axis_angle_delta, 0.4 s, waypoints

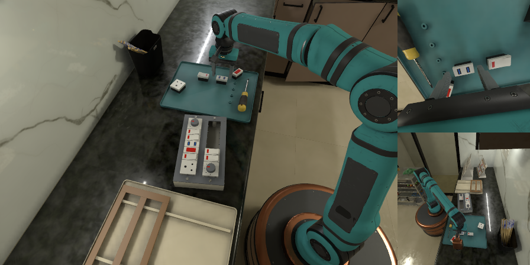R 473 -596 54, 0 0 -100, 98 -21 0, 62. Base. Camera 513 157 692, 6 -57 -82, -100 -6 -3

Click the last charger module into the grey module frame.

position: 0.0 -0.1 -1.5
base: 0.0 0.0 0.0
